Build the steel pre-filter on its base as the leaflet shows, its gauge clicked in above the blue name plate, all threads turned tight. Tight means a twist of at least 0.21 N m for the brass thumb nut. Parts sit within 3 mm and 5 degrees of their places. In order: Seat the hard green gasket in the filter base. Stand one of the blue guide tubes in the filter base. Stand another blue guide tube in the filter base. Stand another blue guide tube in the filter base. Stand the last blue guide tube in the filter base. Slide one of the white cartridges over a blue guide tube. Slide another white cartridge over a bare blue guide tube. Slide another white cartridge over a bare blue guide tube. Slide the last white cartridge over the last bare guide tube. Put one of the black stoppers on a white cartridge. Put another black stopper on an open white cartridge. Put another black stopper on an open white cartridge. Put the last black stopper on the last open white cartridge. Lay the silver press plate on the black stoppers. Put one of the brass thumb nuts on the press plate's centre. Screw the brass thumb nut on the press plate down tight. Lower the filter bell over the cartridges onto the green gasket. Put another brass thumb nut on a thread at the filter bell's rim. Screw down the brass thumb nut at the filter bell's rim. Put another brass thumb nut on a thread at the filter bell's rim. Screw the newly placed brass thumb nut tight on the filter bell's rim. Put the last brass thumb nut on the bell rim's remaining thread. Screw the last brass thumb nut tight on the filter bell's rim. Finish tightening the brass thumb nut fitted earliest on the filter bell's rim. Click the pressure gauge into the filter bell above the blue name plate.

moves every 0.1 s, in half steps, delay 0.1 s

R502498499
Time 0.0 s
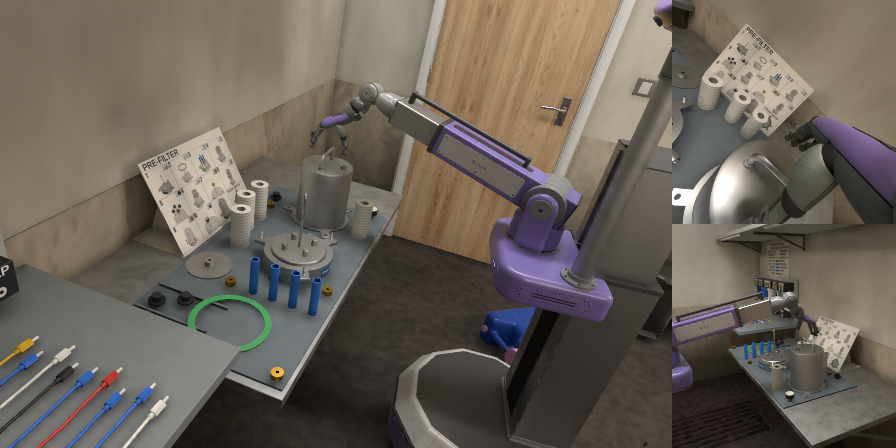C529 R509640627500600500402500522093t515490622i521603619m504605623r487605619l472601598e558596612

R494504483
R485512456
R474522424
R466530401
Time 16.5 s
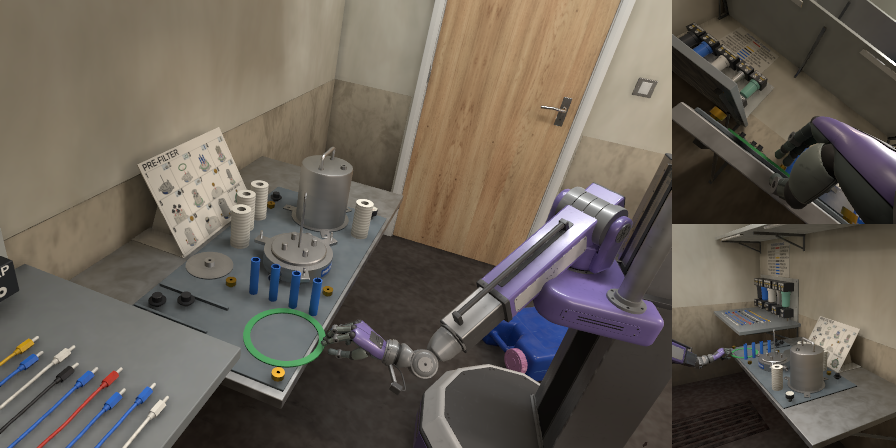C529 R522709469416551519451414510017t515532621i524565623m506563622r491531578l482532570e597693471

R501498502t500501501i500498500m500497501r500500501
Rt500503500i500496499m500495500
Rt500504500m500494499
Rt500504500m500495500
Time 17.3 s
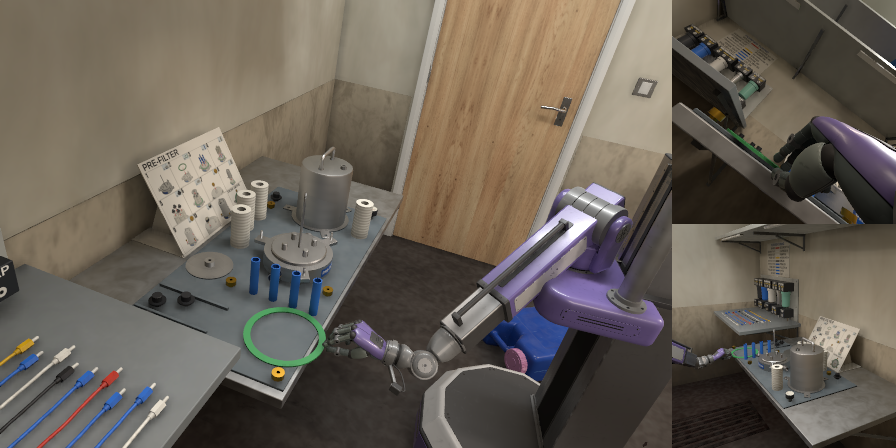C529 R522708469415550519451413511002t516539622i524559622m506552623r491531579l481532571e597694471

Rt499504500i500505501
Rt500505498i500501500m500496498r500500498l501500499
Rt500506497i500497500m499495498r500499496l501500497
Rm499494498r500499496l502500497
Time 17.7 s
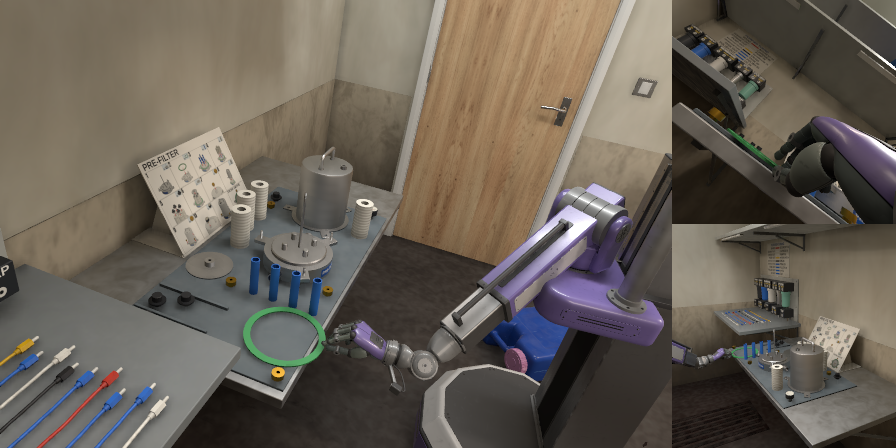C529 R522709469415550519451413511000t515543622i524563623m507552623r491531578l482532570e597694471

Rt500501499i500499500m499496499r500499496l501499496
Rr500499496l501500497
Ri500501500r500499496l501500497
Rr500499496
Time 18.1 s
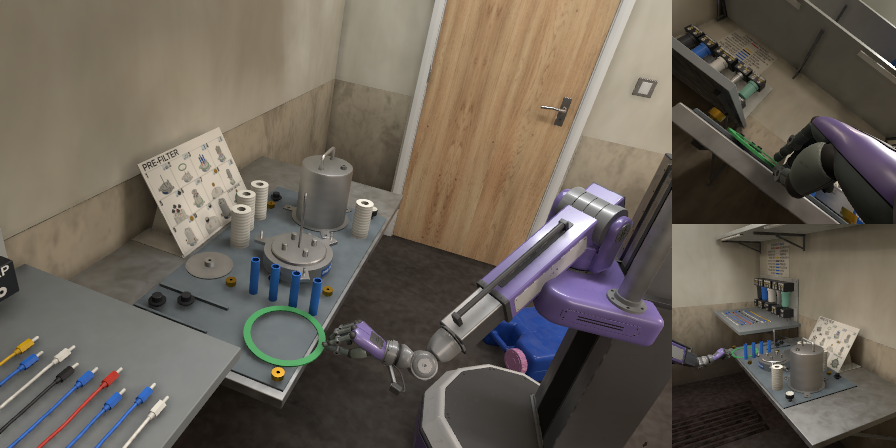C529 R522709469415550519451413511000t516543621i524561623m506551623r491530574l482531566e597694471

Rt500505498i500499499m500495497r500500498l501500500
hold
Ri500499500
Rt500501500i500502501m500497499r500500498l501500500
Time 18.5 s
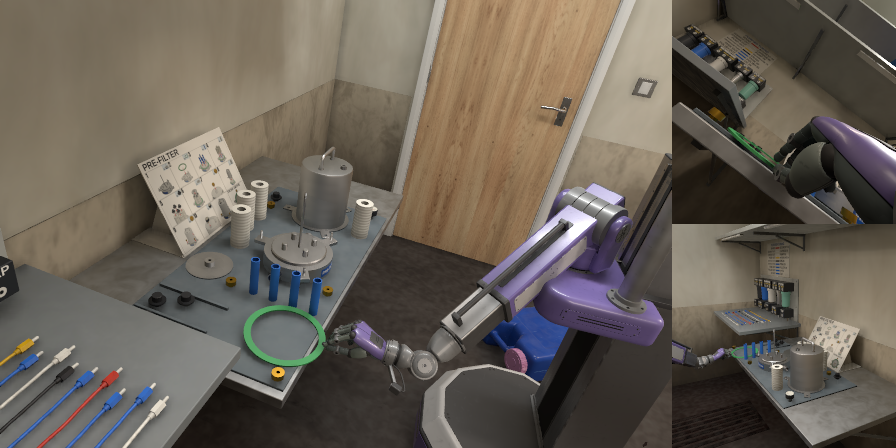C529 R522709469415550519451413511000t516544620i524560622m506551623r492530572l483531564e597694471

hold
Rt499497501m500500499r500502506l499501507
Rt499501501i500498500m500500499
Ri500495499
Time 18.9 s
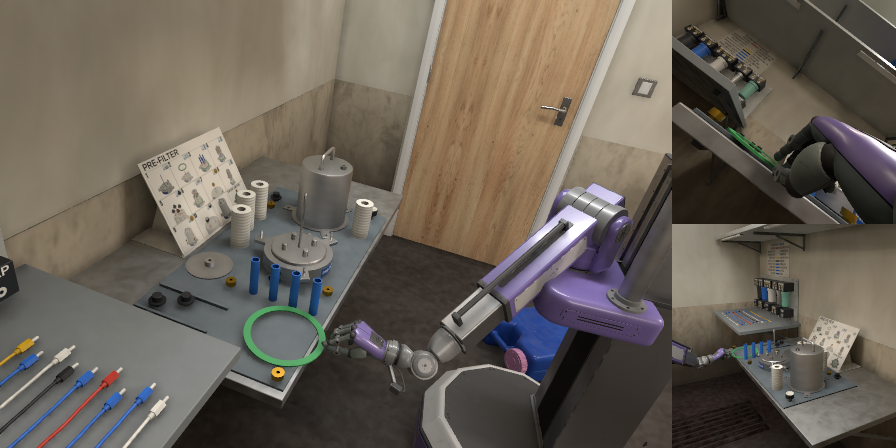C529 R522709469415550519451413511000t516542621i524562623m506551623r492531575l482531567e597694471

Ri500495499
Ri500495499m500499500
Ri500496499m500499500
Ri500496499
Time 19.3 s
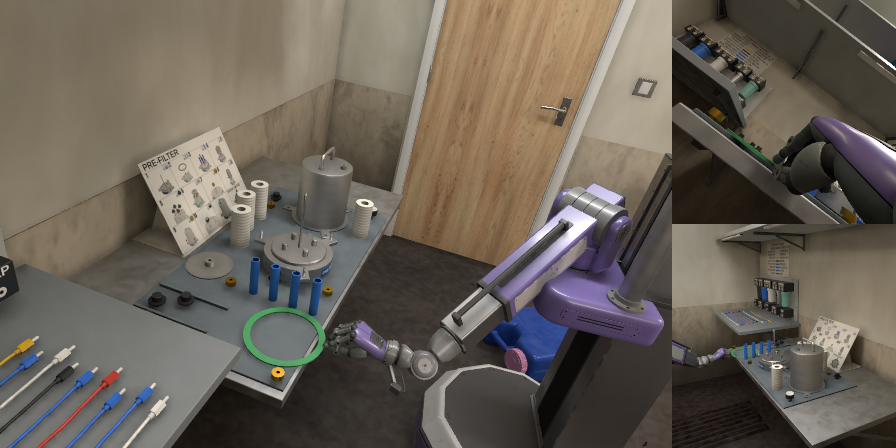C529 R522709469415550519451413511000t516544622i524556621m507553623r492532578l481532570e597694471

Rt499502499i500499500m500498499
Rt500504498m499496498r500499497l501500498
Rr500499496l502499497
Rr500499496l502499496
Rr500499496l501500497
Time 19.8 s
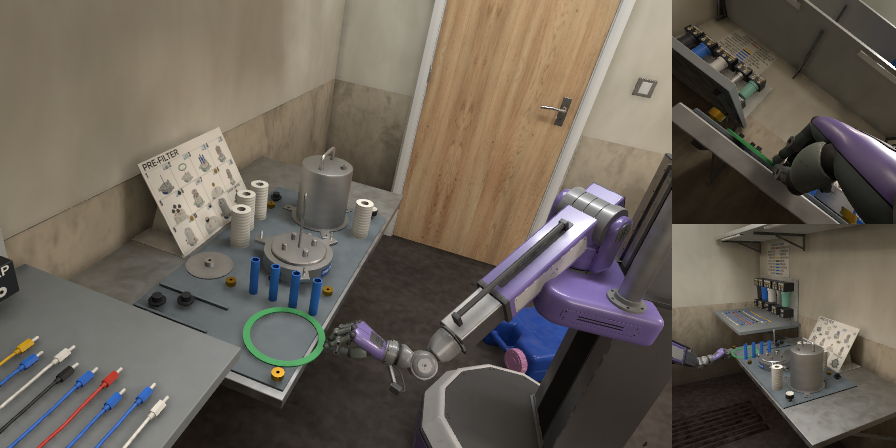C529 R522709469415550519451413511000t516544621i524555621m506552623r492531576l482532569e597694471

Rr500499496l501500498
Rr500499496l501500498
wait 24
Rm500497499
Rt499500499i500501500m500500499r499500500l500501501
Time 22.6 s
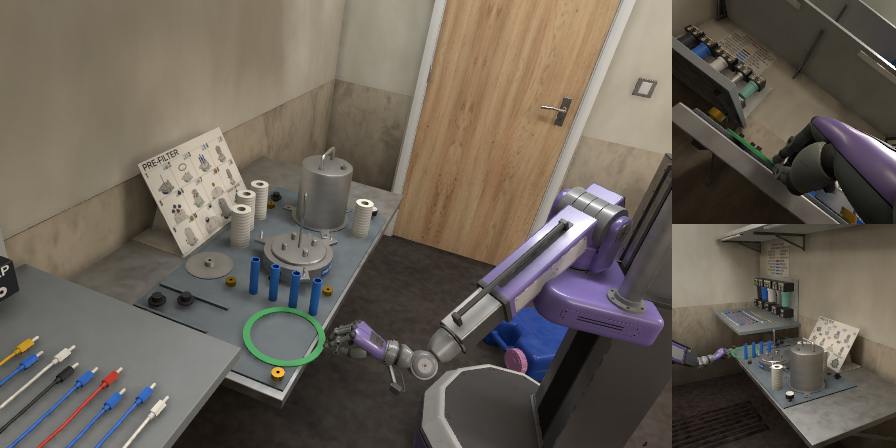C529 R522709469415550519451413511000t516545621i524555621m506552623r492530571l483531564e597694471

Rt499493500i500505501m500506500r499501503l500501502
Rt499488501i501508502m500511500r499500505l500501506
Rt499488501i500507501m500510500r500500505l500501506
Rr500501503
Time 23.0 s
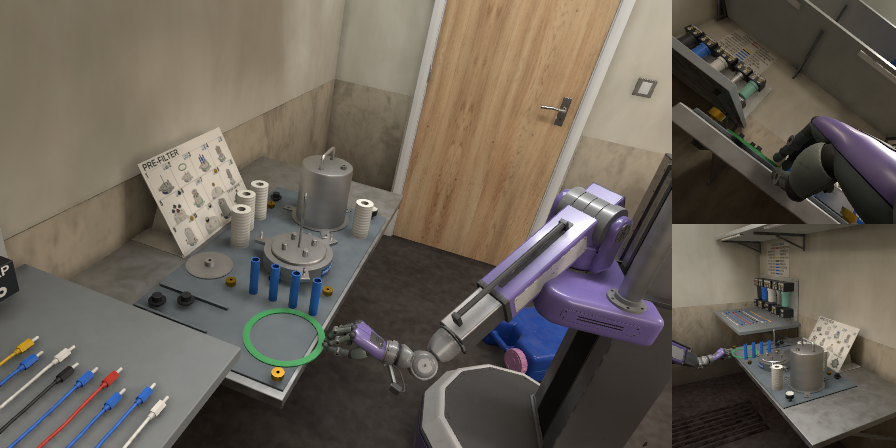C529 R522709469415550519451413511009t515537622i524561623m506560623r491530575l482531567e597694471

Rr500501502
hold
hold
R496498502
R490498502
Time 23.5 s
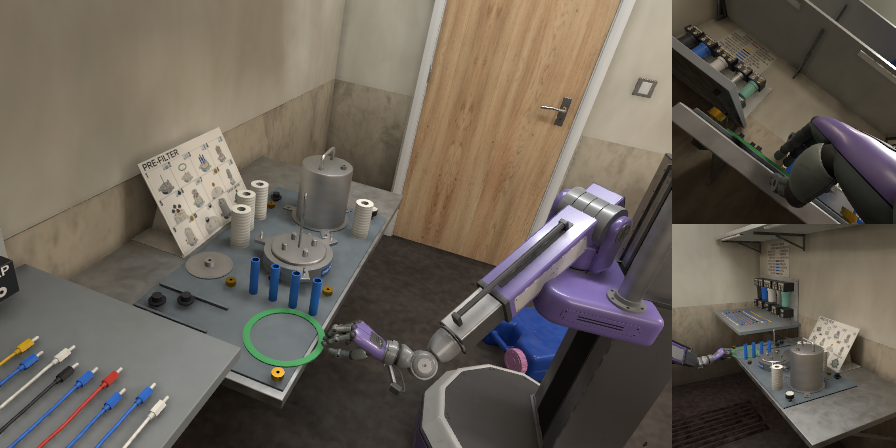C529 R522709469415550519451413511017t515532622i524564623m506564623r491531578l482532570e597694471

R486498502
R486498502
R491498500
hold
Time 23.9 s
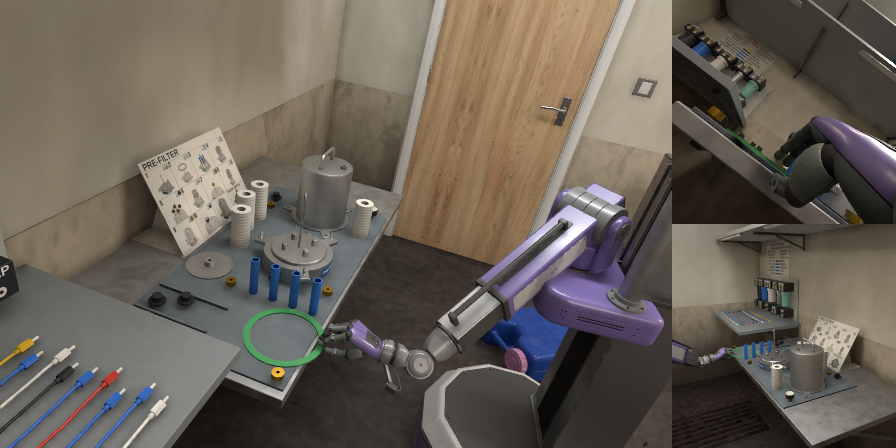C529 R520709469415550519451413511017t515532622i524564623m506564623r491531578l482532570e594694471

hold
Rt500504500i500499500m500497500
Rt500506500i500497500m500495500
hold
Rt500504500i500497500m500495500
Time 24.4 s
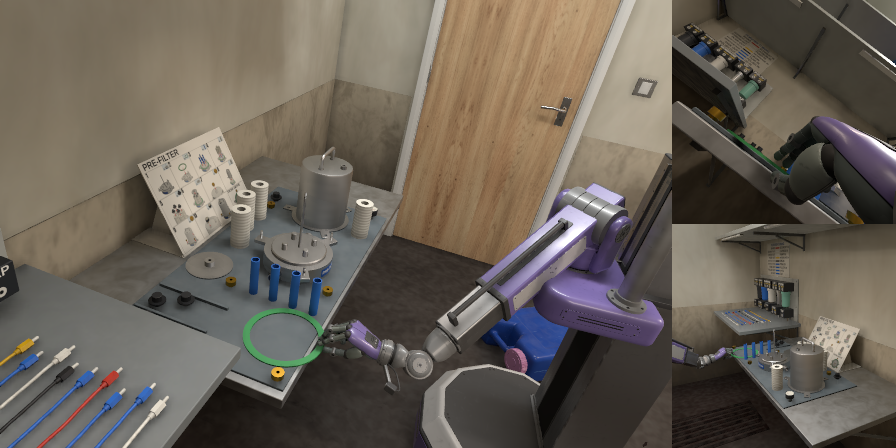C529 R519709469415550519451413511011t515536622i524562623m506560623r491531578l482532570e594694471

Rt500504500i500496499m500495500
Rt500504500i500495499m500495500
Rt500499500m500499500
Ri500499500
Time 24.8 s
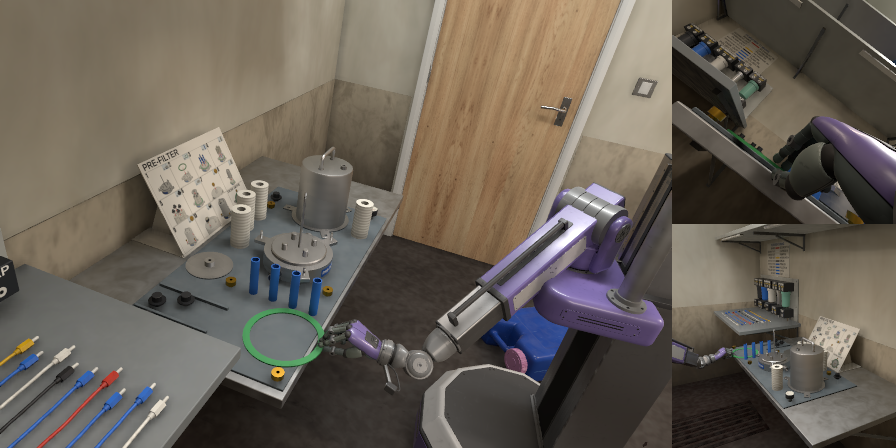C529 R519709469415550519451413511004t515538623i524557622m506556624r491531578l482532570e594694471

R499500503i500497499m500500499
Rt500503499i500499500m500498499
Rt501509497i499496499m500495498r500500498l501500499
Rt501509497r500499496l501500497
R501498502t501508497m500495498l501499497
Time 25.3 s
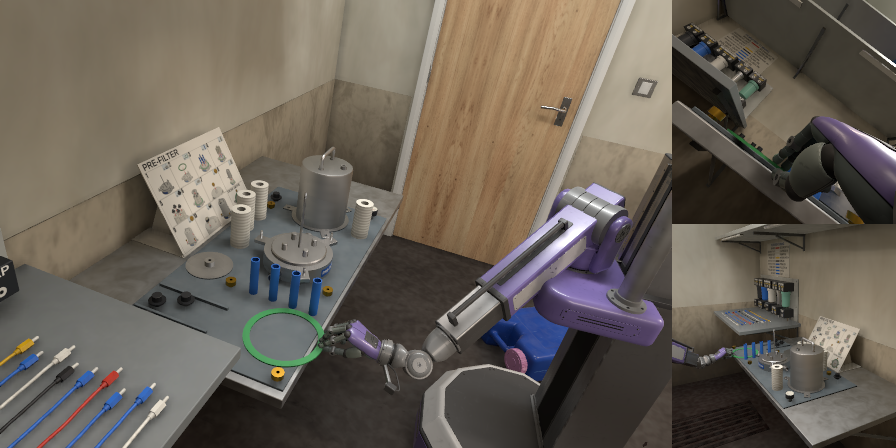C529 R519709469415550519451413511002t515539622i524555621m506556623r491531578l482532570e594694471

Rt501509497i499496499m500494498r500499496l501499496
Rt501510496m499493497r500499496l501499496
Rt501512495i499495498r500499496
Rt501513495i499495498m499492497r500499496l501500497
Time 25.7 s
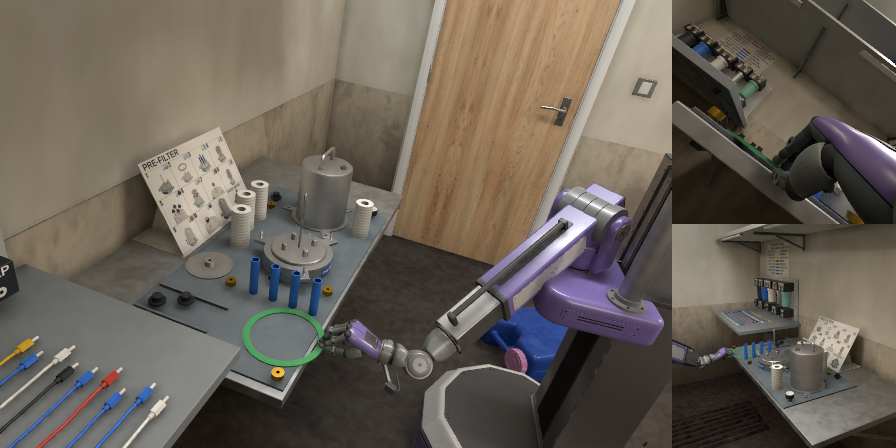C529 R519709469415550519451413511001t515539622i524555621m506555623r492530573l482531565e594694471

Rt502514494i499494498m500492496r500499496l501500497
Rt502515494m500491496r500499496l501500497
Rt502516493i498493498r500499496l501500497
R500500500t502518493m499490496r500500496
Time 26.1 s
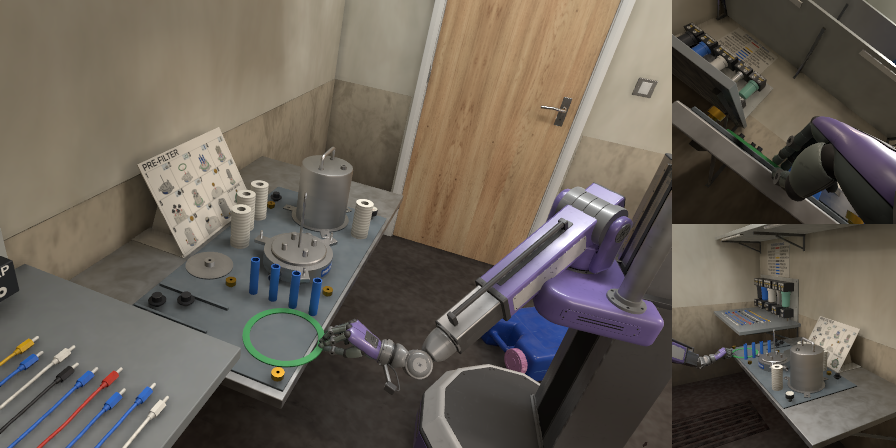C529 R519709469415550519451413511000t515539622i524554621m507555623r492528568l483531560e594694471

Rm498490495l501500498
hold
Rr500500497l500500499
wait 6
R501500502
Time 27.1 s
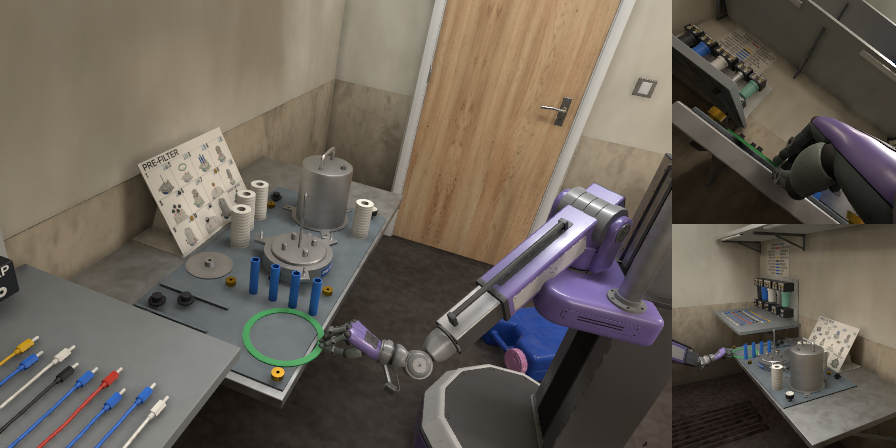C529 R519709469415550519451413511000t514540622i523554621m505555623r492528565l483530557e594694471

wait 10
Rt501517492i499494498r500500498
hold
hold
hold
hold
R497490499
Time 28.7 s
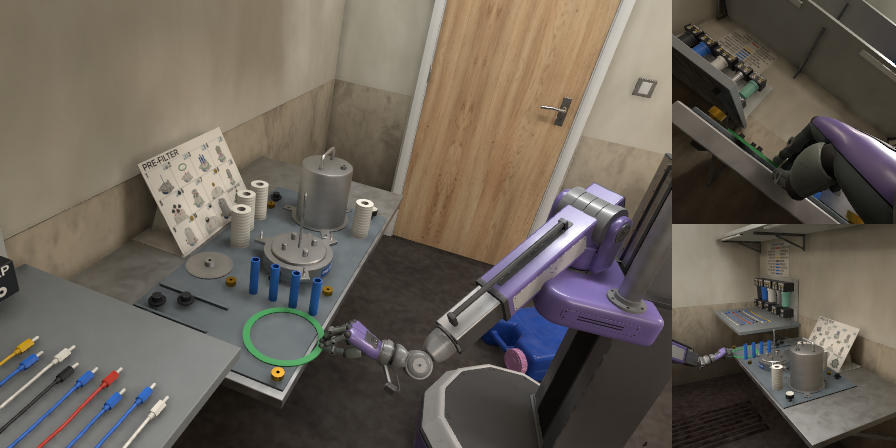C529 R519709469415550519451413511000t514540622i523554621m505555623r492528564l483530557e594694471

R495478494
R492464493
R490456493
R489454496
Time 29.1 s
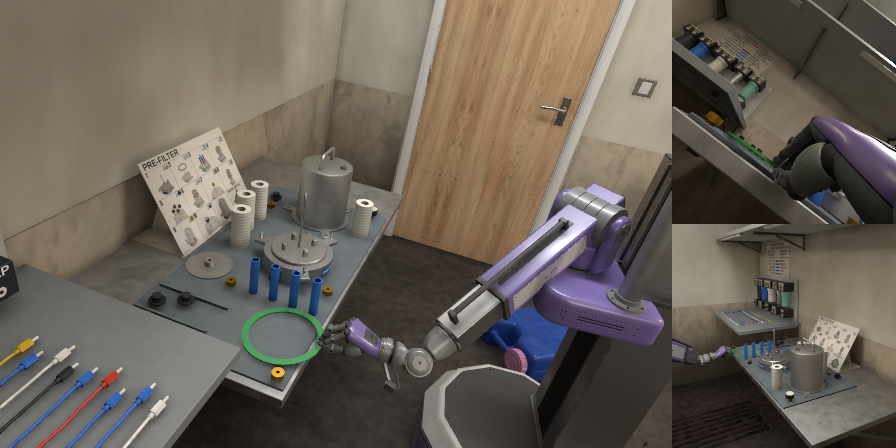C529 R518705468415550519451413511000t514539622i523554621m505555623r492528564l483530557e593691470

R489458496
R493472499
hold
hold
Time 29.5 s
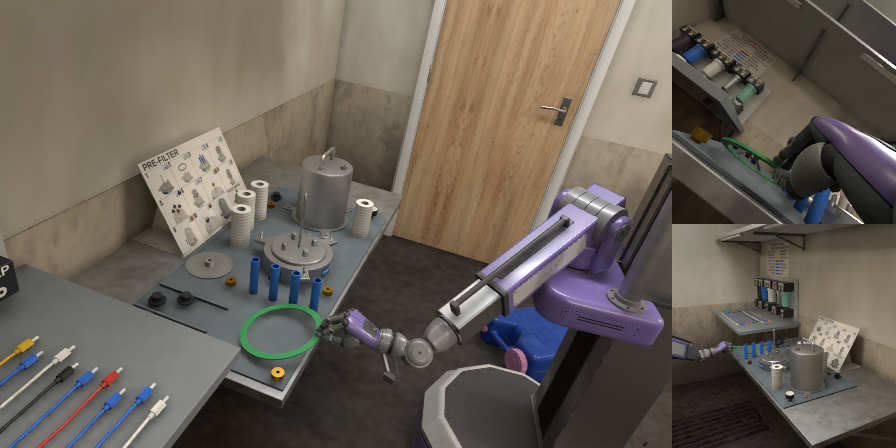C529 R516698467416550519451413511000t514540622i523554621m505555623r492528564l483530557e592684470

hold
R501496502
R501488502e501490497
R501474502e501476497
R501458502e499460498
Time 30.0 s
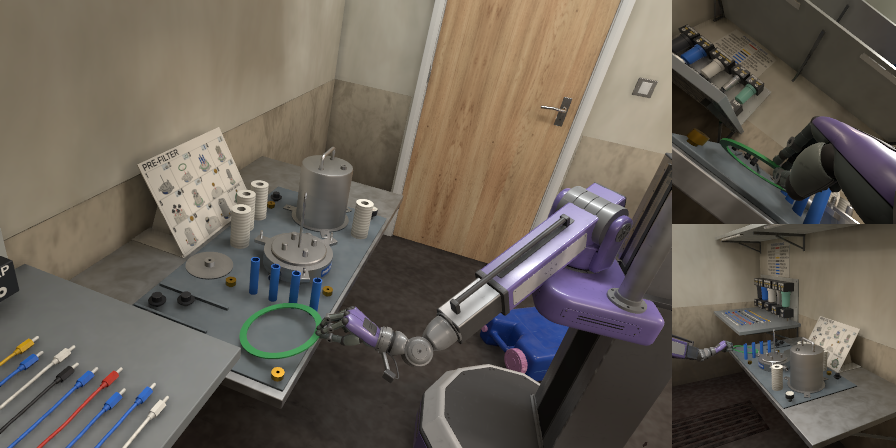C529 R516696467415550519451413511000t514540622i523554621m505555623r492528564l483530557e592684470

R503448501e501450497
R502444499e502448499
R500444500e499448498
R501454502e499456498
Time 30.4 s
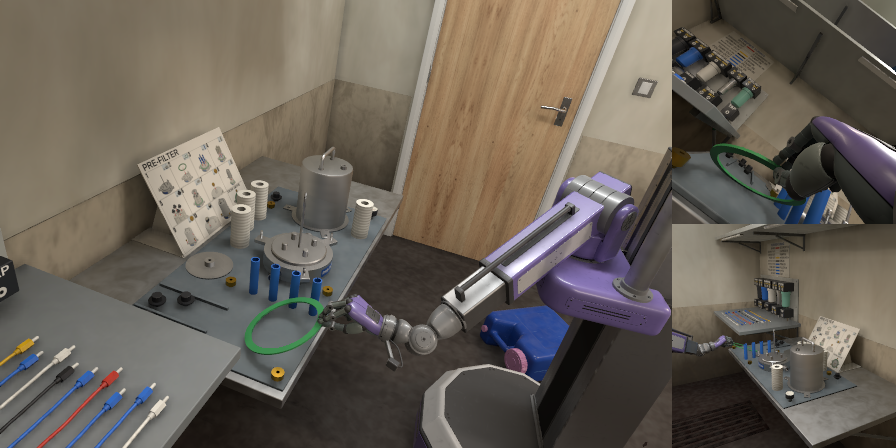C529 R516686466415550519451413511000t514540621i523554621m505555623r492528564l483530557e592674470

R501460502e500462500
R501458502t502515494m500489494l501501500e499460498
R501456502e499458498
R501458502e500460500
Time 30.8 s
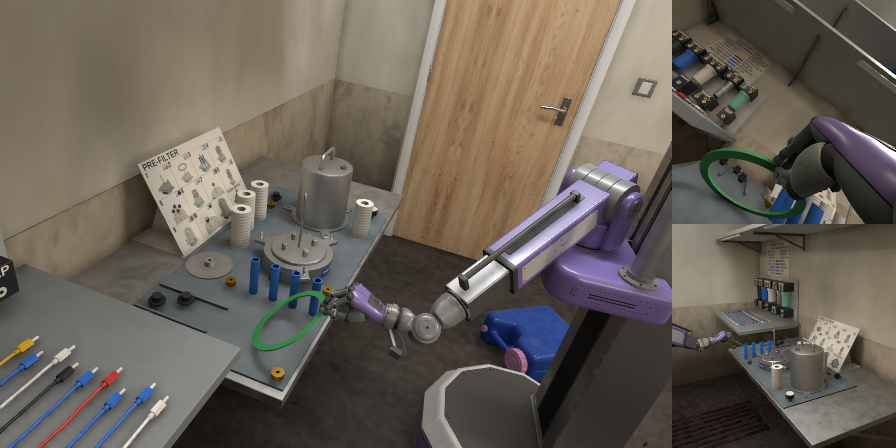C529 R516678467415550519451413511000t514541621i523554621m506555623r492528564l483531557e592666470

R501454502e499456498
R501454502e499456498
R501456502e499458498
R503460501m499487494e500462500
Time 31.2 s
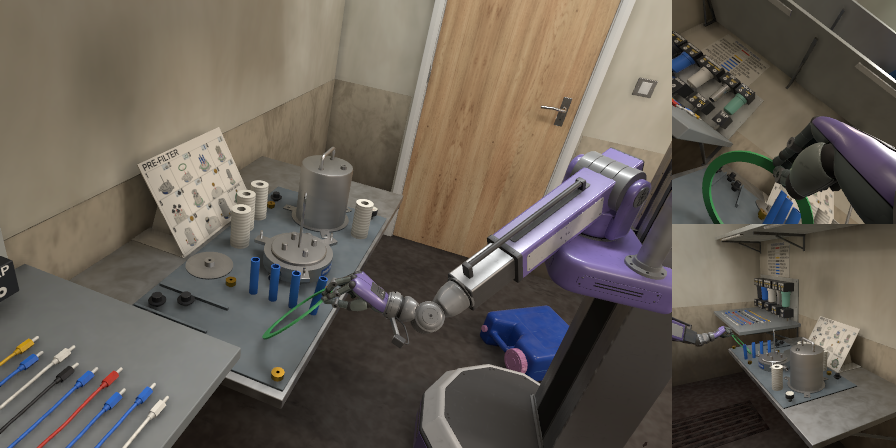C529 R516669467415550519451413511000t515542621i523552620m506554623r492528564l483531557e592657470

R503456501e501458497
R501454502i499494498e499456498
R501458502e499460498
R501472502e499472498
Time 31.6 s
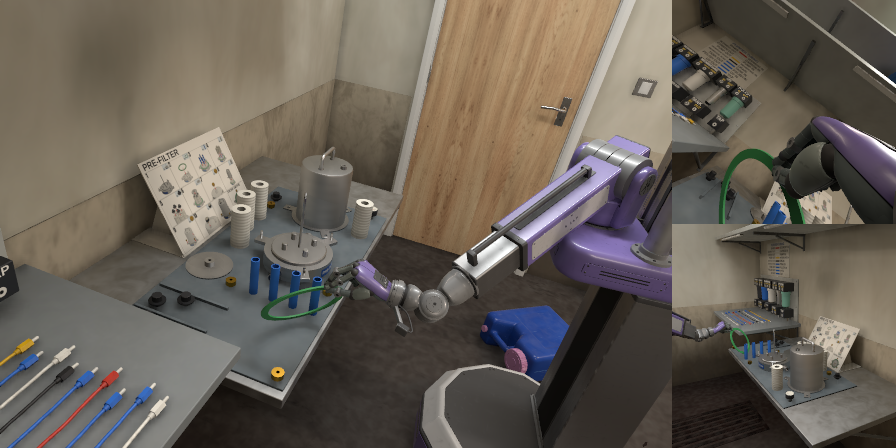C529 R516661467415550519451413511000t517542621i523551620m508552622r492528564l483531557e592649470

Rt498515493m497490494
hold
hold
hold
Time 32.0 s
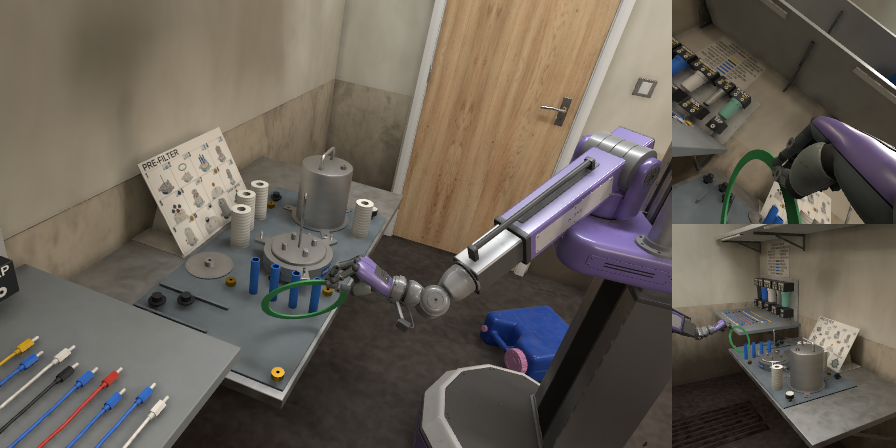C529 R516659467415550519451413511000t516542621i523551620m505551622r492528564l483531557e592646470

Rt501516493m501493497
hold
R501490502
R498462505
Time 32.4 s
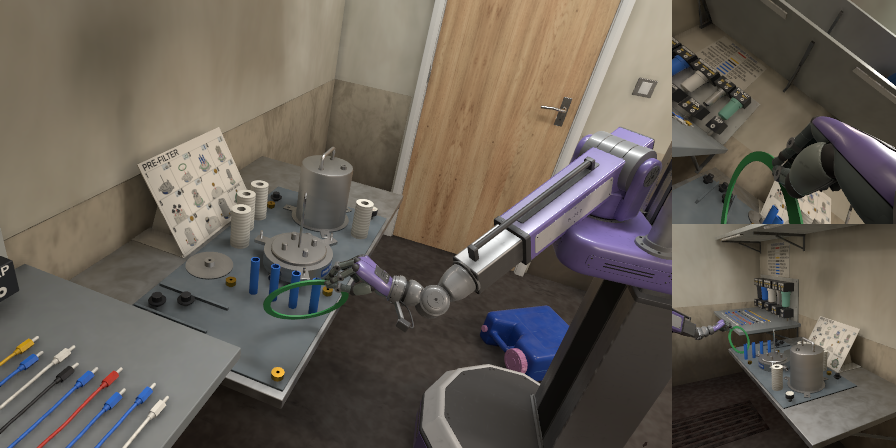C529 R516659467415550519451413511000t517543621i523551620m506552622r492528564l483531557e592646470

R497428512m499491496
R492396532500504500500
R489382553500506500500
R483382578501508502500t501516493i498494498
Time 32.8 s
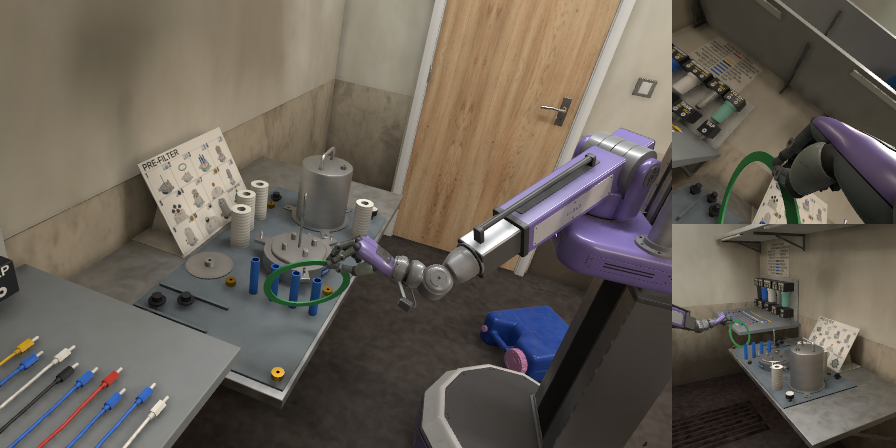C529 R515644470416551520451414511000t517543621i523551620m505552623r492528564l483531557e591635472

R478396593501510502500
R474412608499516503500
R472426618499520503500
R474442626501524502500
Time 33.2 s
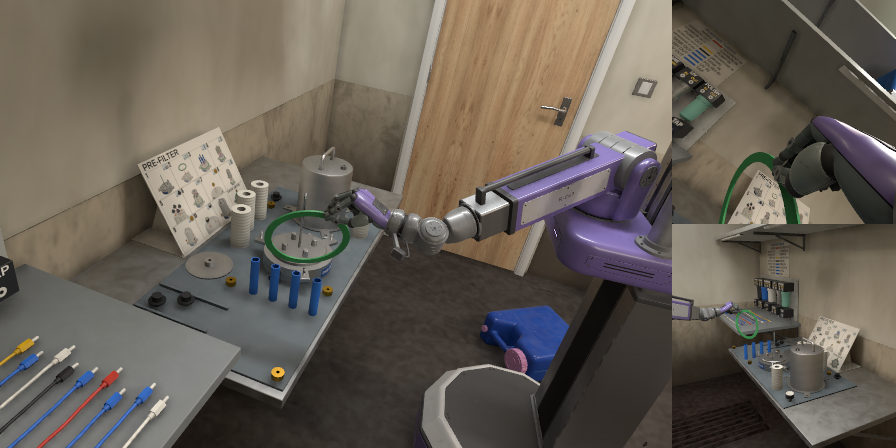C529 R510625489418551527452414516000t517543621i522551620m505551623r492528564l483531557e589618484

R475458630501528502500
R477476633501534502500
R480494636501538502500
R486522634501542502500
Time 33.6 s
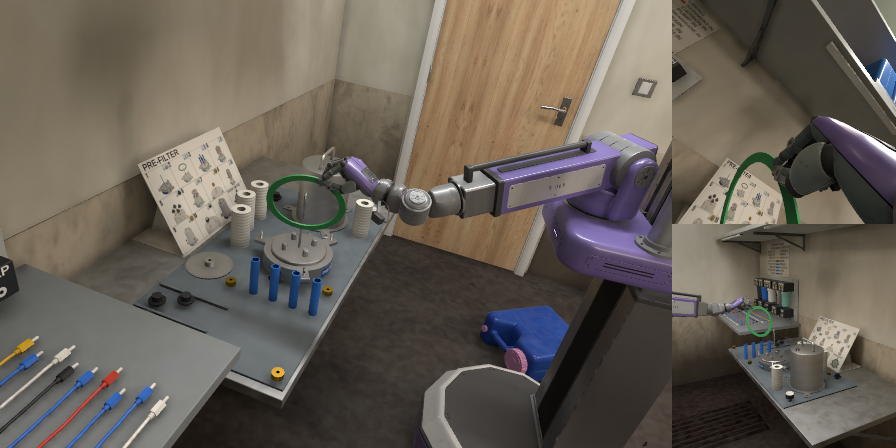C529 R505618515424550542456414524000t517543621i522551620m505551623r492528564l483531557e582611497

R491548625500544500500
R497580605500540500500
R500604583502534499500
R504620557502524499500
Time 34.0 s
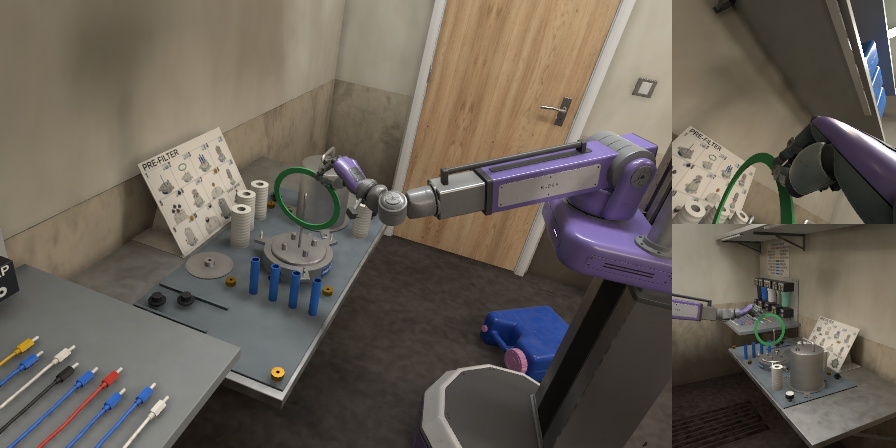C529 R504629539438550560464414535000t518543621i523552620m505551623r492528564l483531557e572618506

R505624535500516500500
R504602518
R503570507500504500500
R502538504
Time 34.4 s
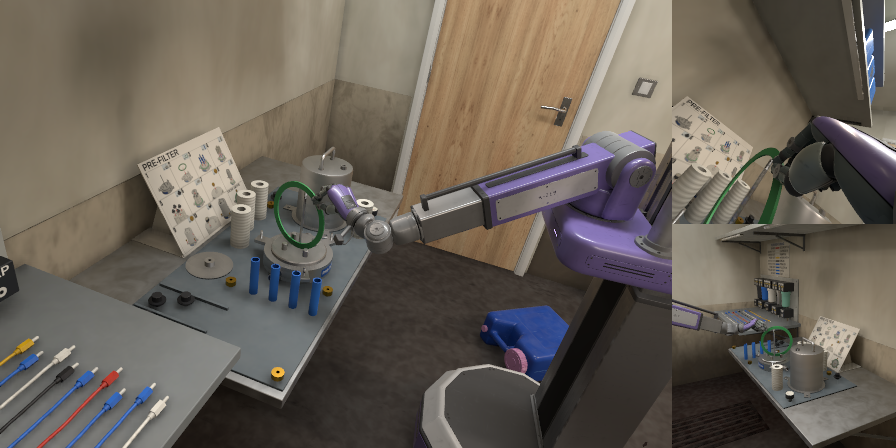C529 R504650546443550566468413538000t519545621i523553621m505548621r492528564l483531557e567638508

R503512501499502498500
hold
hold
hold
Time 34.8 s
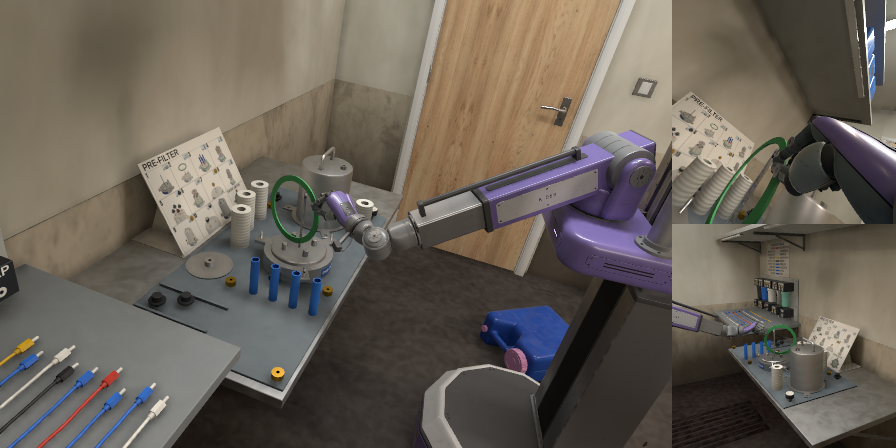C529 R505654546444550566468413539000t520545621i523554621m505546620r492528564l483531557e567642508

hold
hold
hold
hold
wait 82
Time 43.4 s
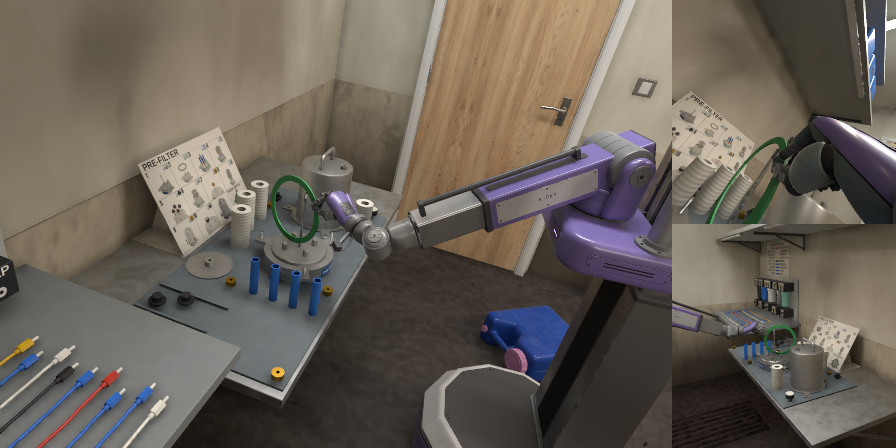C529 R505654546444550566468413539000t520545621i523554621m505546620r492528564l483531557e567642508

hold
hold
hold
hold
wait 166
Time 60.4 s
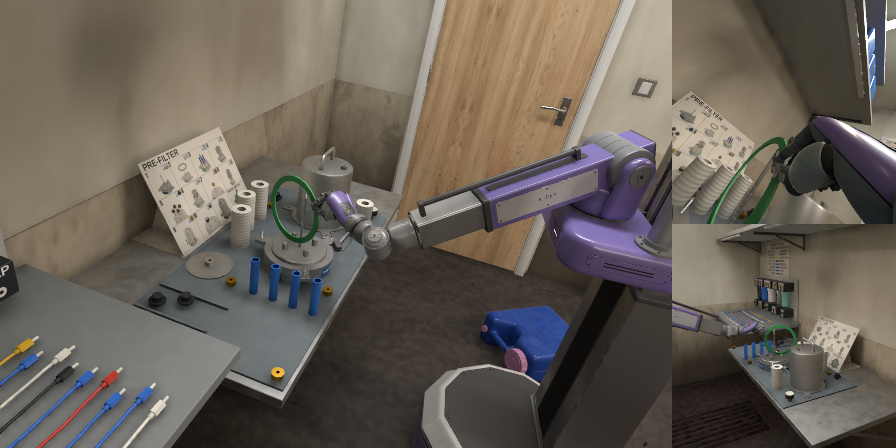C529 R505654546444550566468413539000t520545621i523554621m505546620r492528564l483531557e567642508

hold
hold
hold
hold
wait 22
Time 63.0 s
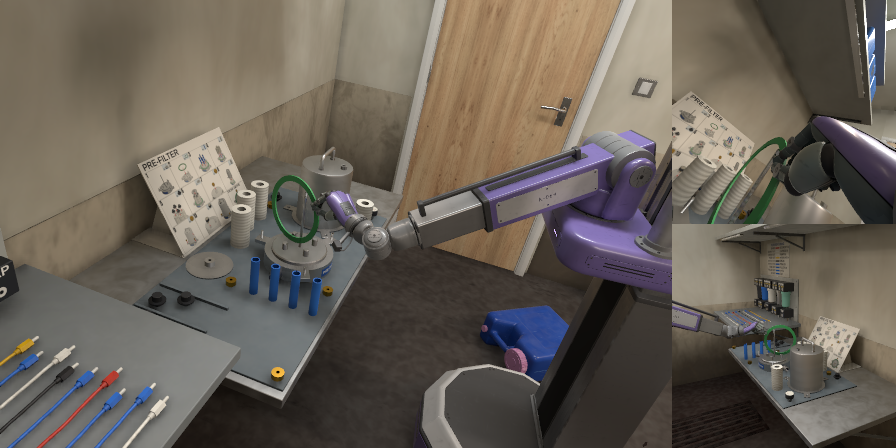C529 R505654546444550566468413539000t520545621i523554621m505546620r492528564l483531557e567642508

hold
hold
hold
hold
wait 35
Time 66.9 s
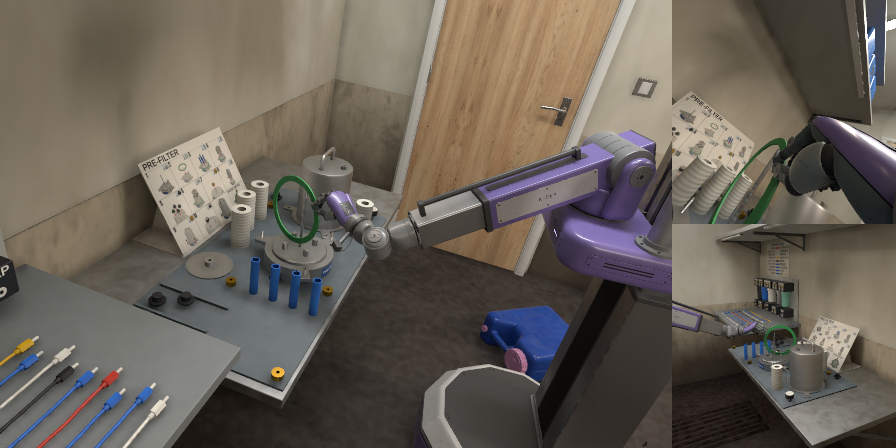C529 R505654546444550566468413539000t519545621i523554621m505545619r492528564l483531557e567642508

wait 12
R500492500
R499484498
R499480498499502503500
R502480499496504506500
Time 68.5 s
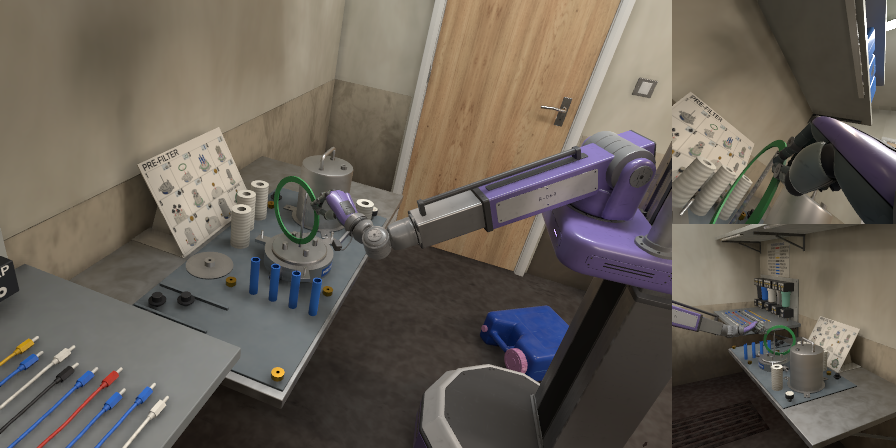C529 R504653545444550566468413539000t518545621i523554621m505544619r492528564l483531557e566641508

R503484501488512517500
R504486500477520528500
R505492502470528536500
R505496502469530538500
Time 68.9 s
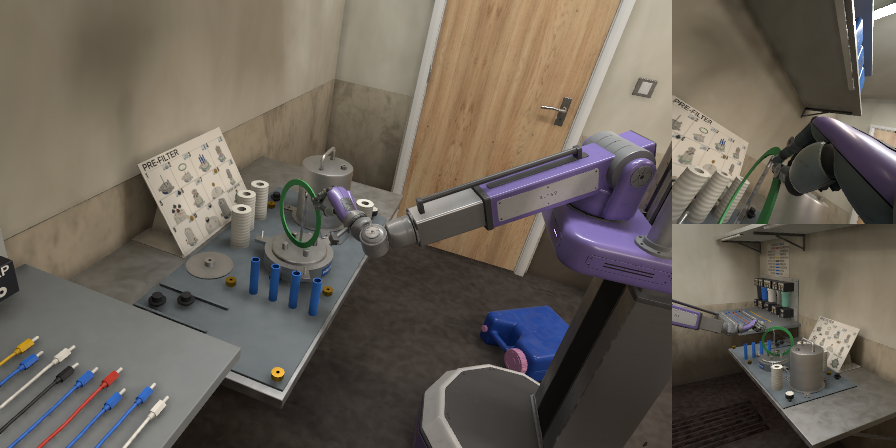C529 R504649545444550566480414548000t518546621i523554621m505544619r492528564l483531557e564639505

R505498502473526532500
R503498501480518524500
R503498501489510514500
hold
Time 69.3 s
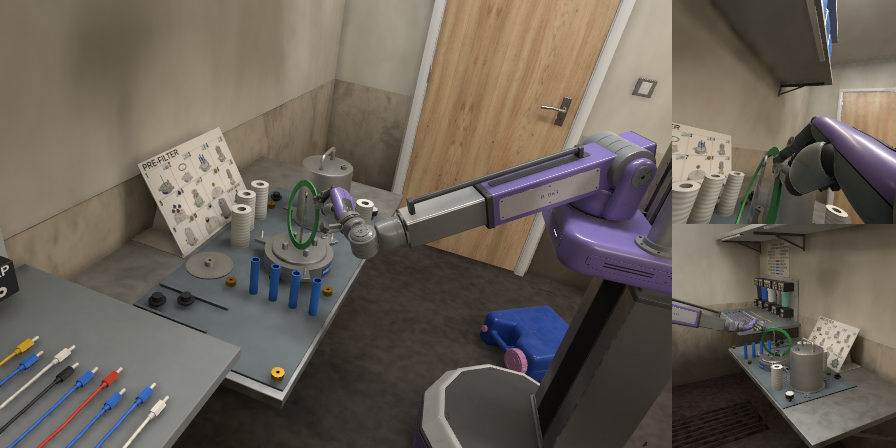C529 R505649545444550566508423564000t518545621i523554621m505544619r492528564l483531557e557638500

hold
hold
R501500502
R499502503
R500506504
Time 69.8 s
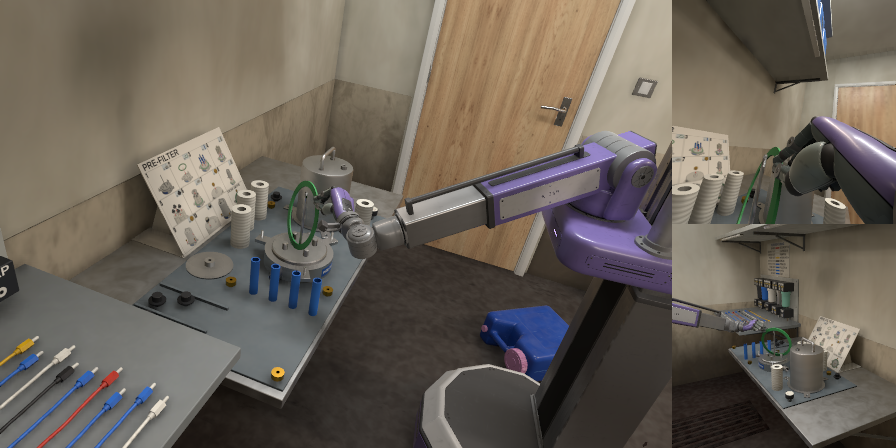C529 R505649545444550567511425565000t518545621i523554621m505544619r492528564l483531557e556638500

R500506504
R500506504
R498504505
R498504505
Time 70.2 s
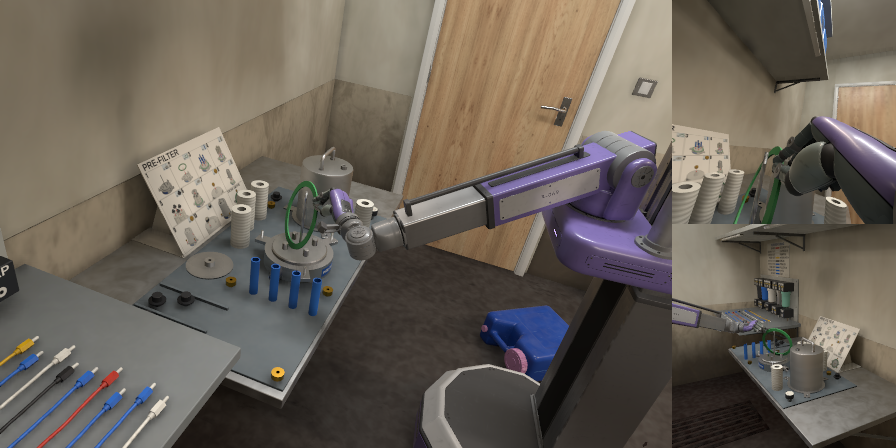C529 R505651545444550567510425565000t519546621i523554621m505544619r492528564l483531557e556639500

R500504504
R500506504
R500504504
R500502504
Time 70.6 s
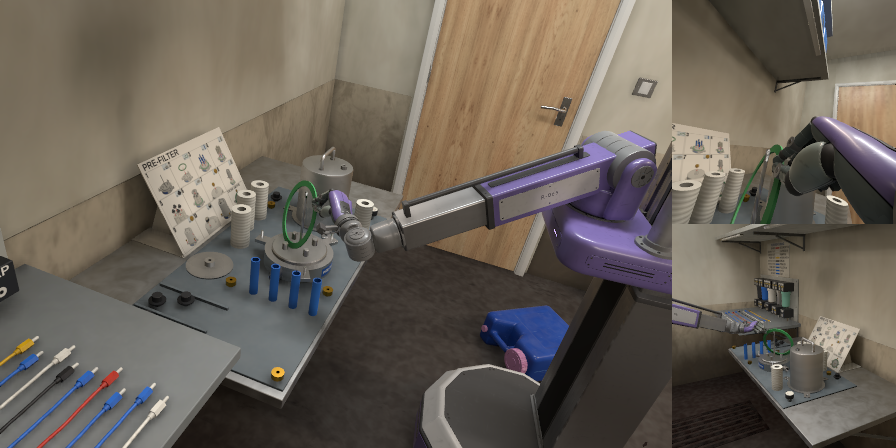C529 R504652546444550567510425565000t519546620i523554621m505544619r492528564l483531557e555640501

hold
hold
hold
R501500502498502501500
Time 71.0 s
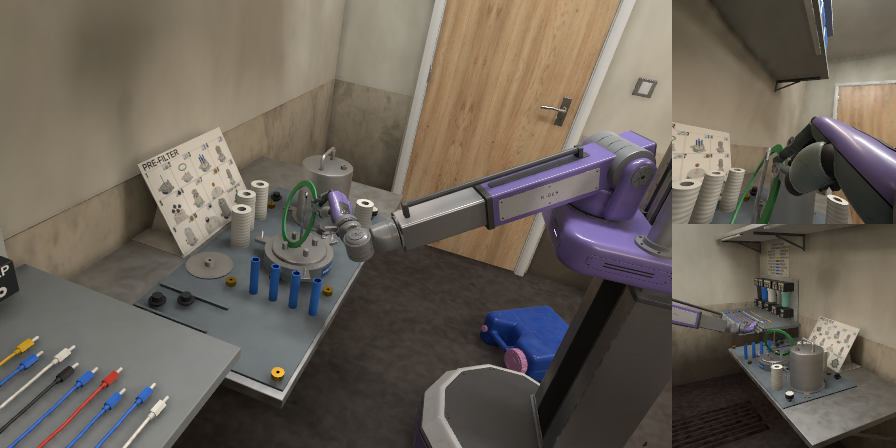C529 R504653546444550566510425565000t519546621i523554621m505544619r492528564l483531557e555640501

R498504501498508501500
R496508500498512501500
R496510500498512501500
R496512502499512503500
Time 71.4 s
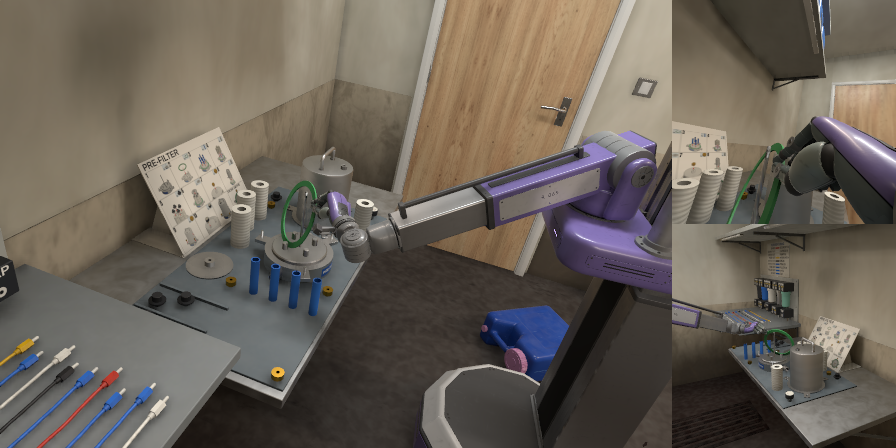C529 R504653546447550569514425565000t519546621i523554621m505544619r492528564l483531557e552641500

R496512502497512503500
R496512502497510503500
R496514502495508504500
R501498502500498500500
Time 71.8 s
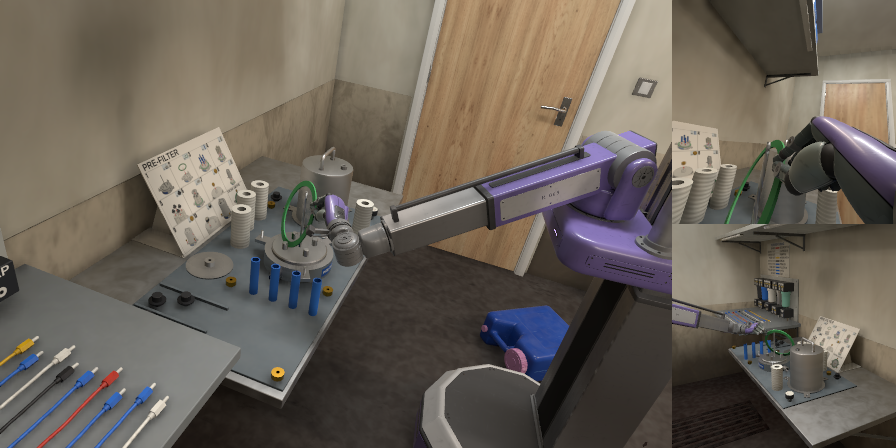C529 R503655546451550572520426565000t519547620i523555621m505545619r492528564l483531557e548643498

hold
R503490503
hold
R503498501500500500500
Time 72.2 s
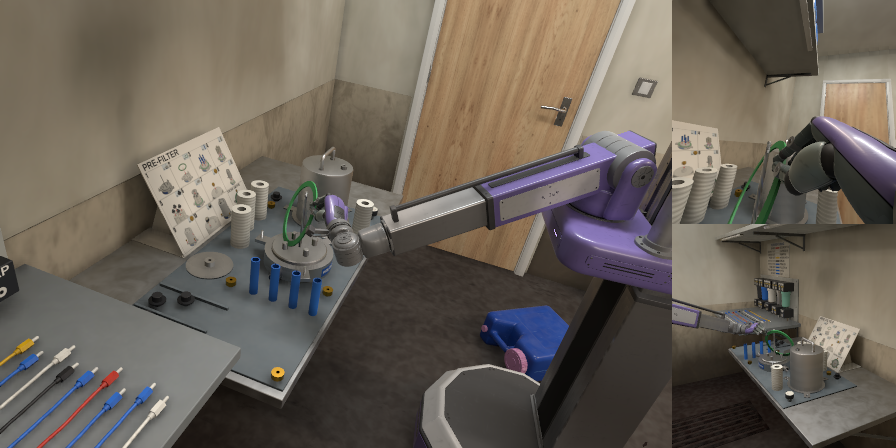C529 R503655546451550571519426565000t519546620i523555621m505544619r492528564l483531557e548643498

hold
R501500502500502500500
R499504503499506503500
R498508501497510503500
R498512501497510503500
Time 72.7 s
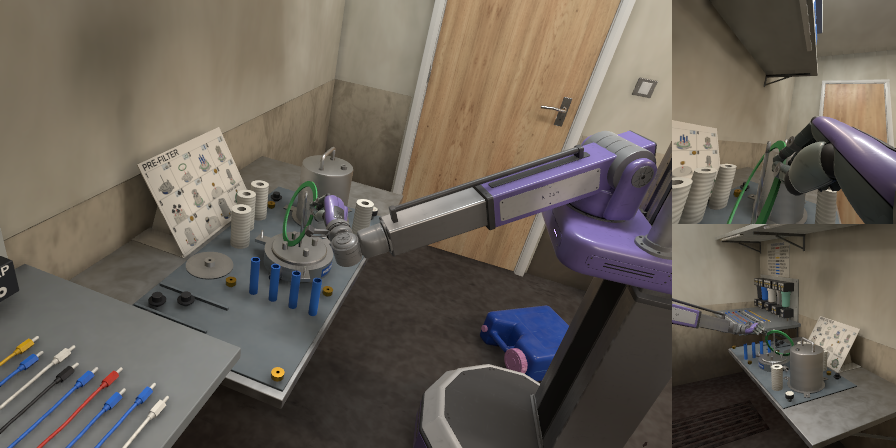C529 R503655546452550572521426564000t519546620i523555621m505544619r492528564l483531557e547643498

R496512502497510503500
R497514503496510506500
R499512503494508507500
R501512502495506509500
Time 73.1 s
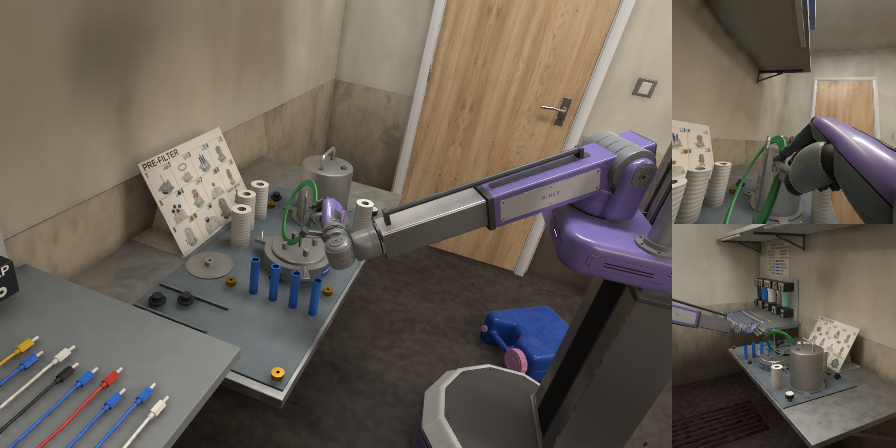C529 R503658546456550575527428564000t519546620i523555621m505545619r492528564l483531557e543645497

R501510502493506510500
R503512501492506510500
R503510501490504511500
R503510501490504511500
